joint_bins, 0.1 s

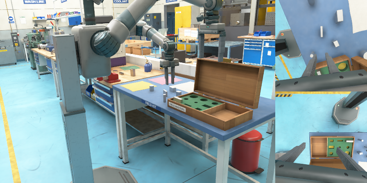R joints 132 -10 119 100 50 69 109, 536 -486 370, 0 0 -100, 0 100 0, 128. L joints 99 8 -112 95 -84 68 -8, 571 -40 134, 1 -1 -100, 100 -2 1, 35. Torso joints 798. Base. Camera -264 -1387 566, 38 88 -30, 91 -41 -5

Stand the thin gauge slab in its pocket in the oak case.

128 128 128 128 128 128 128 255 128 136 127 130 127 128 119 73 128 128 128 128
